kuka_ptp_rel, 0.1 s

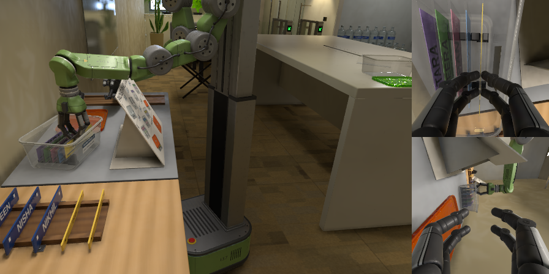R joints 54 -15 51 34 141 -148 -52, 416 -271 985, 50 87 0, 0 0 100, 40, tips 18 -28 147, 18 28 147, -18 27 147, -18 -28 147. L joints -7 25 37 34 40 -118 13, 621 131 946, 0 -1 -100, -83 56 0, 0, tips 19 8 147, 18 -8 147, -18 -8 147, -18 8 147. Torso joints 819. Base. Camera 694 1243 1410, -44 -80 -41, -88 47 3

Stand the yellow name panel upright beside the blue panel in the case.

R: GRIP(39.9)
L: PTP_REL {A1 -0.29, A2 1.96, A3 -1.51, A4 -1.66, A5 -0.59, A6 0.03, A7 0.25}
